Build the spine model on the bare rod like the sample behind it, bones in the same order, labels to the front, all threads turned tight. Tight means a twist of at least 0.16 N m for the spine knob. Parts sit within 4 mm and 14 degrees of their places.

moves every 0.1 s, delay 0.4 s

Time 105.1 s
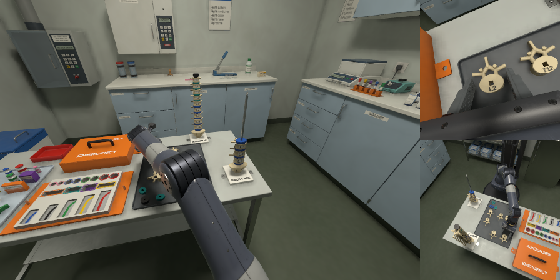C532 R425628422491577563599500514056e484569321 E488532

hold
R501499499500500500481
hold
hold
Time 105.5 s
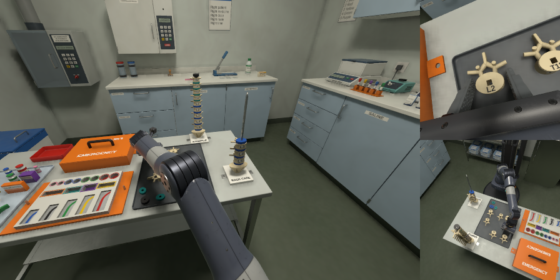C532 R425633423491577563599500514056e483570322 E488532

hold
R501498500
R501492500
R502483499500500500490
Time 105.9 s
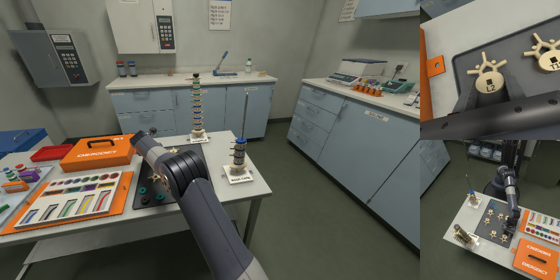C532 R425633423491577563599500514044e483570322 E488532

R505469498
R508458496500499501500
R516452494
R524453491500499500500
R531457489
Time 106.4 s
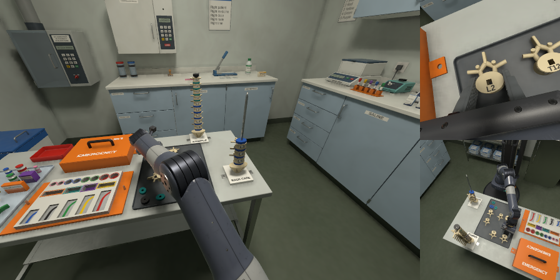C532 R425629423491577563599500514043e484568321 E488532

R536461487500499500500
R539463486
R540464485
R539464485500499500500
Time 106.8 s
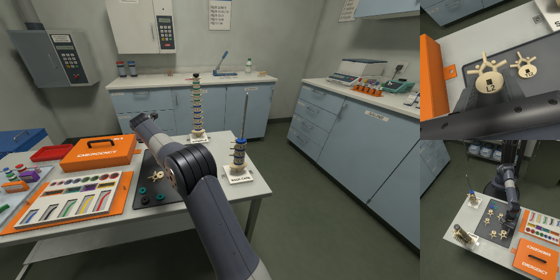C532 R431611421490577563599500516043e490561317 E488532

R539464485
R539464486
R539464486
R540464486500499500500
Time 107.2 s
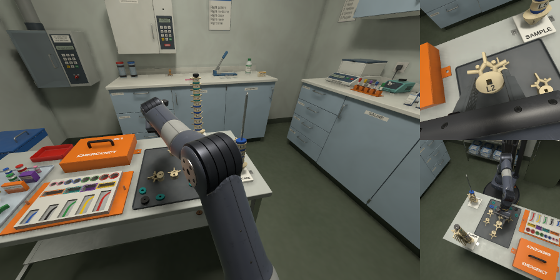C532 R447595415489577563599500517043e501549308 E488532

R539464485
R539464485500499500500
R539464486
R538465486
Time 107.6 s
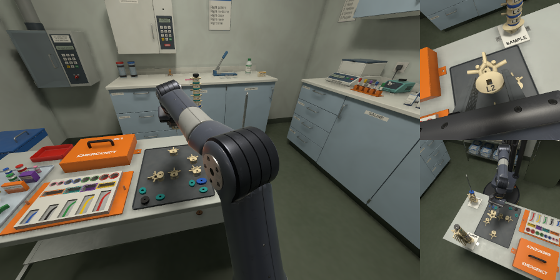C532 R463580409488576563598500518043e512541298 E488532

R539464486500499500500
R539464486
R539464486
R538465486500499499500
